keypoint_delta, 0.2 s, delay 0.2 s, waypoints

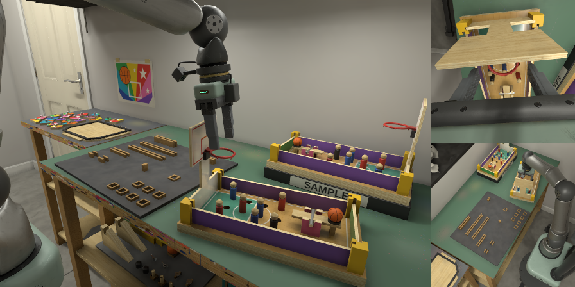R 15 178 546, 13 99 -5, 40 -1 92, 75. Base. Camera 1221, 0 33 94, 100 -1 0

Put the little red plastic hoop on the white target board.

R500420500499500500501500499 B500500500
